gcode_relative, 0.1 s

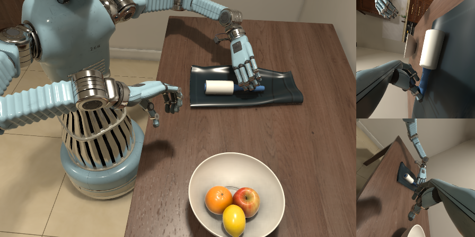R 548 31 199, 45 7 -89, -27 96 -6, 46, tips 16 58 128, 25 120 127, 6 120 127, -11 121 122, -28 124 106. L 529 452 59, 50 38 -78, -65 76 -5, 46, tips 16 -58 128, 25 -121 127, 7 -121 128, -12 -121 122, -27 -124 106. Camera 980 -269 824, -49 40 -77, 64 77 0

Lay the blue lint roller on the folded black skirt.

T1 G91 G1 X0.0 Y-0.1 Z0.0 A0.0 B0.0 C0.0 S45.8
T2 G91 G1 X-3.7 Y-0.2 Z22.4
